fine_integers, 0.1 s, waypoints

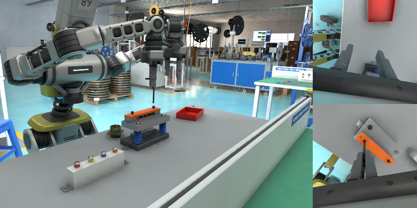R 453 86 1009, 0 0 -100, 81 -59 0, 5. L 375 310 1022, 0 0 -100, 100 0 0, 50. Base. Camera 1033 -564 1143, -63 74 -24, 75 66 2
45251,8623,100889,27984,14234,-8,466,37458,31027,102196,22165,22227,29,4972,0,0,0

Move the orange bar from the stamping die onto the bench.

43624,2131,102899,28780,12663,-67,0,38414,27837,101487,22154,22193,-44,4972,-4,-8,1
